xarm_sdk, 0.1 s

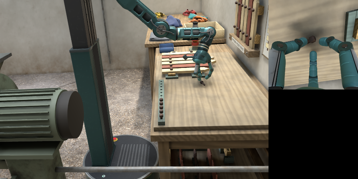R 537 -14 827, 5 2 -100, 68 73 5, 31, tips 0 -24 153, 20 12 153, -20 12 152. Base. Camera 347 -1400 1401, -13 90 -42, 99 11 -9
arm.set_servo_cartesian([536.9, -14.1, 826.9, 177.3, 1.4, 137.2])
arm.set_gripper_position(177)
arm.move_thumb(0.0, -24.0, 152.7)
arm.move_index(20.5, 11.8, 152.6)
arm.move_middle(-20.3, 11.7, 152.2)
base.move(0.0, 0.0, 0.0)

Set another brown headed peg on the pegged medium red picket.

arm.set_servo_cartesian([534.3, -14.7, 814.1, 177.2, 1.7, 141.8])
arm.set_gripper_position(134)
arm.move_thumb(0.0, -21.5, 151.7)
arm.move_index(17.5, 10.3, 151.6)
arm.move_middle(-18.5, 10.6, 151.2)
base.move(0.3, 0.0, 0.0)
